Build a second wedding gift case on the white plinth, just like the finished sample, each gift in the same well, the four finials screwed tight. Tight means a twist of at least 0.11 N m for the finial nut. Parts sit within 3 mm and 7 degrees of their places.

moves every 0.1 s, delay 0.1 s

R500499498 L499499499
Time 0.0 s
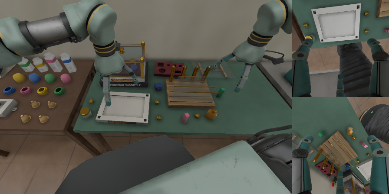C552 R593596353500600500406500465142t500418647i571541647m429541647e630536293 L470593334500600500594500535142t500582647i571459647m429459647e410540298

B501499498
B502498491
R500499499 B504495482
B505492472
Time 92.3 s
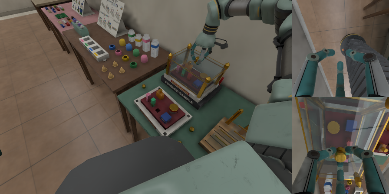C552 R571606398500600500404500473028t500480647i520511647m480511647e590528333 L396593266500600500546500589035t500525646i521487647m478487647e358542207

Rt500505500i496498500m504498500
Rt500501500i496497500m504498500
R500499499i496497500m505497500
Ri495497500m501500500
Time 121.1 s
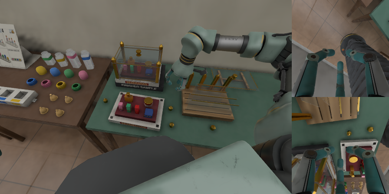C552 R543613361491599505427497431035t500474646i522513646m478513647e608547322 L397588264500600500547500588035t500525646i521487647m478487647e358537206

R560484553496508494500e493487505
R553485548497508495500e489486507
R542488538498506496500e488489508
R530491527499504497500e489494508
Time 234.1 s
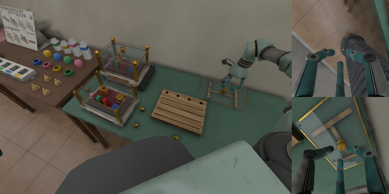C552 R620639378500600500599500511040t500472647i524514647m476514647e616561310 L392593265500600500547500588035t500525646i521487647m478487647e353542207

R500515501
R500525502500499500500
R500531502
R500530501
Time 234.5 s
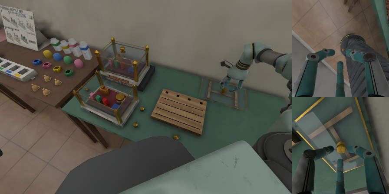C552 R620644378500600500599500511040t500472647i524514647m476514647e615563311 L392593265500600500547500588035t500525646i521487647m478487647e353542207

R500524499
R500515499
hold
hold
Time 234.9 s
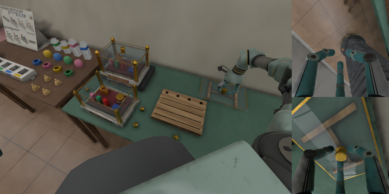C552 R620651378500600499599500512040t500472647i524514647m476514647e612567313 L392593265500600500547500588035t500525646i521487647m478487647e353542207

Rt500504500i496498500m504498500
Rt500512500i489494500m511494500
Rt500512500i489494500
Rt500509500m507496500
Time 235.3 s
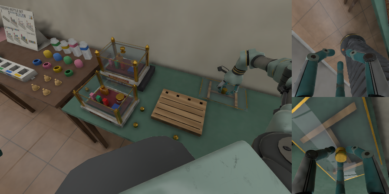C552 R620652378500600500599500512027t500479647i519511647m481511647e612567314 L392593265500600500547500588035t500525646i521487647m478487647e353542207

Rt500509496i488493494m512493494
Rt500519489i476486483m525485482
Rt500527482i466480471m535480470
Rt500527482i466481471m535480470
R500497499t500527481m535481470
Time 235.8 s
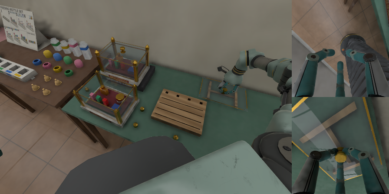C552 R620652378500600500599500512014t500486645i513507645m487507645e612567313 L392593265500600500547500588035t500525646i521487647m478487647e353542207

R500492499t500527481i466482471m535481469
R500486499t500528481i466482470m536480468
R500480499i465481469
R499477498t500527481i464481468m537480467
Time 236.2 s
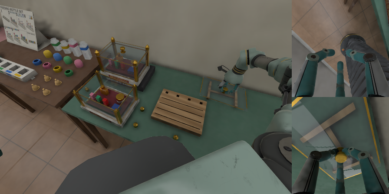C552 R620650379501600500599499512012t500487644i513506645m487507645e613566313 L392593265500600500547500588035t500525646i521487647m478487647e353542207

R500481498
R500486498t500527481i464481467m537480466
R500493499
hold
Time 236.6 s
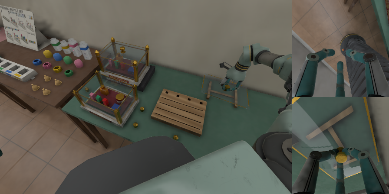C552 R620645378500600500599500512012t500488644i513507645m487507645e614564312 L392593265500600500547500588035t500525646i521487647m478487647e353542207

hold
hold
R493495498
R483491496
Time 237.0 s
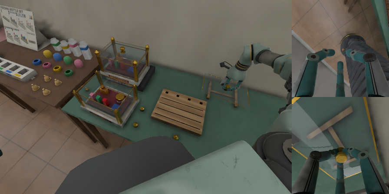C552 R620644378500600500599500512012t500488644i513507645m487507645e614564312 L392593265500600500547500588035t500525646i521487647m478487647e353542207

R467484494
R451476492500501499500
R436469491
R425464490
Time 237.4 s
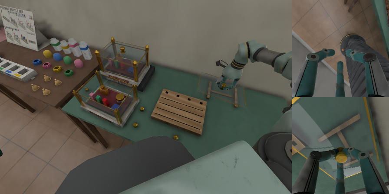C552 R610640377500600500599500511012t500488644i513507645m487507645e616562310 L392593265500600500547500588035t500525646i521487647m478487647e353542207

R420461489500501499500
R418460489t500527482i463482467m538480465e489487514
R418460489500501499500e484485519
R418460489500501499500
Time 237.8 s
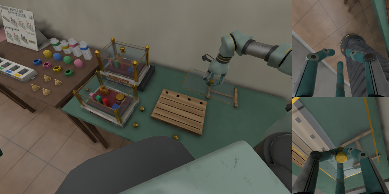C552 R585628374502600500599498510012t500488644i512507645m487507645e615558311 L392593265500600500547500588035t500525646i521487647m478487647e353542207

R418460488
R418460488500501499500
R418460488
R418460488500501498500
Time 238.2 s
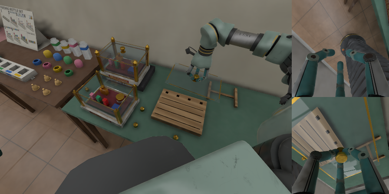C552 R560616371503600500600497509012t500488644i512507645m487507645e608553319 L392593265500600500547500588035t500525646i521487647m478487647e353542207

R418460489
R418460489
R418461489500500499500
R417462488500501499500
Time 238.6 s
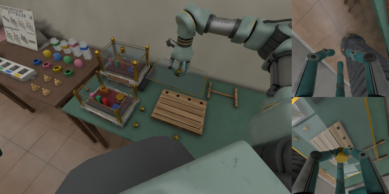C552 R534604368505600500600495509012t500488644i512507645m487507645e593548330 L392593265500600500547500588035t500525646i521487647m478487647e354542207

R415468488500501499500
R413476487500501499500
R412485487
R412491487500501499500
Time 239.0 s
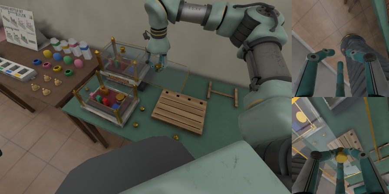C552 R508595365506600500600494508012t500488644i512507645m487507645e572542339 L392593265500600500547500588035t500525646i521487647m478487647e354542207

R414495488t500526483i463482467m539481464
R418499488501501499500
R422509489e421509499
R425520489501500499500
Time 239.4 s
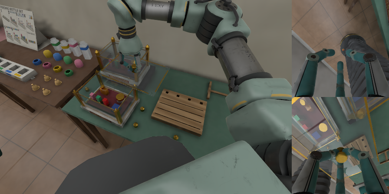C552 R481594362508600500599492507012t500488644i512507645m487508645e547540342 L392593265500600500547500588035t500525646i521487647m478487647e354542207

R425530489500500499500
R426535489500500499500
R432535490
R443532491501501499500
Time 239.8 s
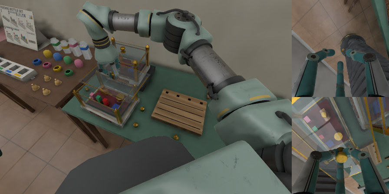C552 R457603359509600499599491507012t500488644i512507645m487508645e522545340 L392593265500600500547500588035t500525646i521487647m478487647e354542207

R461527494
R478522496
R491514499
hold
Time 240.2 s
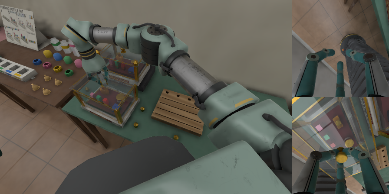C551 R448610360510599500599490507012t500488644i512507645m487508645e510549337 L397591266500600500545500589035t500525646i521487647m478487647e360540208

Rt500525484i462482467
hold
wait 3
R503498499
hold
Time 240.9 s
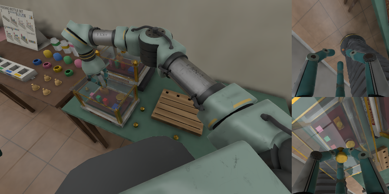C551 R448612360510599500599490507012t500488644i512508645m487508645e508550336 L397591266500600500545500589035t500525646i521487647m478487647e360540208

R503498499
hold
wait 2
R502501499500499500500
R502503499500498500500
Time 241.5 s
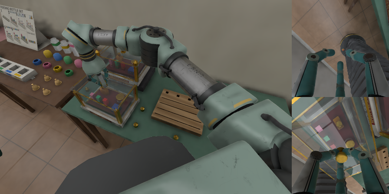C551 R448612360510600500599490507012t500488644i512508645m487508645e509550337 L397591266500600500545500589035t500525646i521487647m478487647e360540208

R502505499t500524484i462482466m539481463
R502506499500498500500
R502506499
R502505499
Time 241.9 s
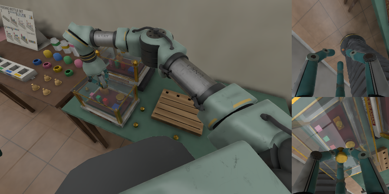C551 R448613360510599500599490509012t500488644i512508645m487508645e509551337 L397591266500600500545500589035t500525646i521487647m478487647e360540208

hold
hold
R501499499
hold
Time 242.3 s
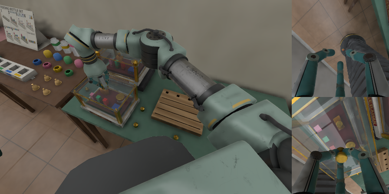C551 R448615360510599500599490509012t500488644i512508645m487508645e509552337 L397591266500600500545500589035t500525646i521487647m478487647e360540208

Rt500523485
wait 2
R502501499
R502504499
hold
R501503499t500518490i469485477m532484474
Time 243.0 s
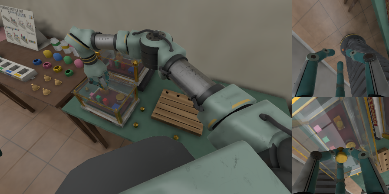C551 R448616360510599500599490509012t500488644i512508645m487507645e509553337 L397591266500600500545500589035t500525646i521487647m478487647e360540208

Rt500506497i488495494m513494493
Rt500499500i501500500m499500500
Rt500498500i502501500m498501500
Rt500497500i502501500m498501500
Rt500496500i503501500m497501500
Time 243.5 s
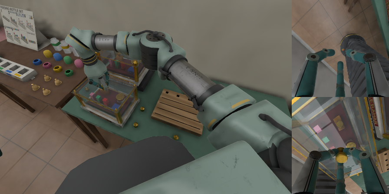C553 R448619359510599500599490508017t500486644i515509645m485509646e508555335 L395593266500600500547500588035t500525646i521487647m478487647e356542208

Rt500488501i509505500m491505500
Rt500489502i511506501m490505501
R502499500t500491502i508505501m493504501
Rt500493502i503502501
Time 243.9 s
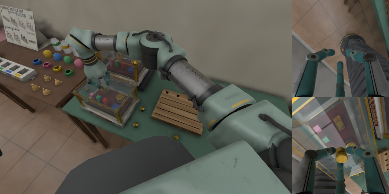C553 R448619359510599500599490508034t500477645i523513646m477513646e508556335 L395593266500600500547500588035t500525646i521487647m478487647e356542208

Rt500493502
Rt500493502
Rt500493502
Rt500494502
Rt500494503
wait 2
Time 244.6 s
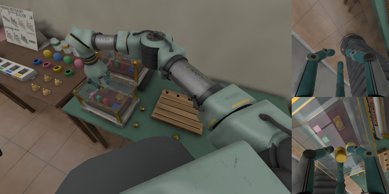C553 R448618359510600500599490508040t500473646i524514646m476514647e508555335 L395593267500600500547500588035t500525646i521487647m478487647e356542208

Rt500494502
hold
R501500499
R501494499
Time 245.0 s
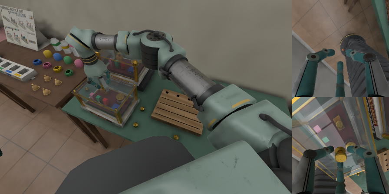C553 R448618359510600500599490508040t500473647i524514646m476514647e508555335 L395593267500600500547500588035t500525646i521487647m478487647e356542209

R501485499t500494502
R501471499t500496501
R501459499t500503499
R502459499t500505498
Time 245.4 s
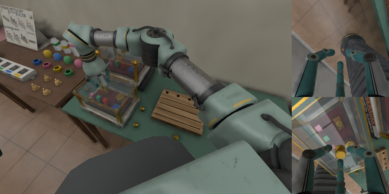C551 R448611360510599501599490509043t500467648i524514646m476514647e509551337 L397591267500600500545500589035t500525646i521487647m478487647e360540208

R502466499
R502479499
hold
hold
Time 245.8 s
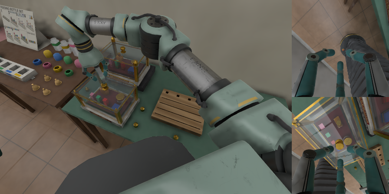C553 R448604359510599500599490508040t500472647i524514646m476514647e508545334 L395593267500600500547500588035t500525646i521487647m478487647e356542208

hold
hold
hold
B501503498
B502508496
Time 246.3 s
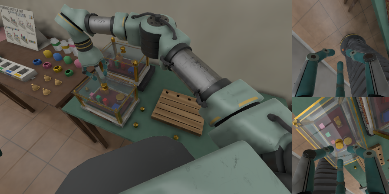C551 R449601360510599500599490509040t500472647i524514646m476514647e509543336 L397591267500600500545500589035t500525646i521487647m478487647e359540208

B503514493
B505520490
B507526487
B508532484
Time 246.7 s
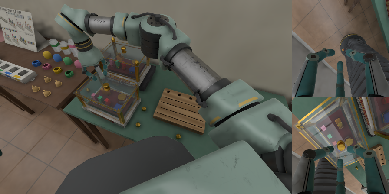C553 R443598355510600501599490510040t500472647i524514646m476514647e504539333 L392588262500600500545500589035t500525646i521487647m478487647e356536202

B509537481
B511541479
B512546477
B513550475
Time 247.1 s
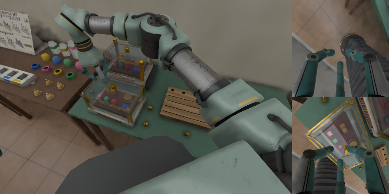C552 R446600358510599500599490508040t500472647i524514646m476514647e508542334 L393590266500600500547500588035t500525646i521487647m478487647e357539207

B514553473
B515556471
B516559470
B516562469
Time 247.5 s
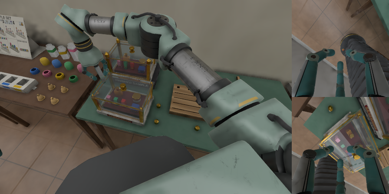C552 R443603364510599500599490506040t500472647i524514646m476514647e505545339 L389593273500600500548500588035t500525646i521487647m478487647e353542214

B517563468
B517564467
B517564468
B517564468
